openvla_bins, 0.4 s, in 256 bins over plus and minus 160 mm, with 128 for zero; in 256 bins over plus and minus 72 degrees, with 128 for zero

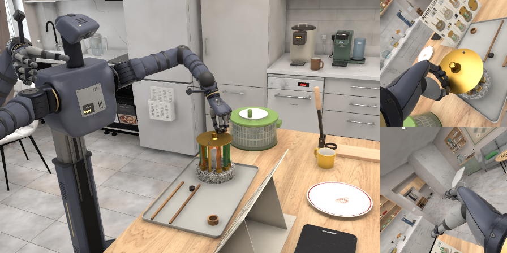R -355 -162 977, 93 22 -31, -37 35 -86, 96, tips 15 -12 123, 21 106 124, 4 106 125, -13 107 122, -28 104 102. L 123 13 1659, 6 91 40, -53 -31 79, 18, tips 15 -30 124, 23 -64 125, 6 -62 125, -10 -42 56, -22 -42 51. Camera 866, -6 -92 -40

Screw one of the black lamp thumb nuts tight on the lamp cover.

128 128 128 128 128 128 255 128 128 128 128 128 128 128 128 128 128 128 128 128 128 128 128 128 128 131 181 151 9 128 128 128 128 128 128 128 128 128 128 128 128 128 128 128
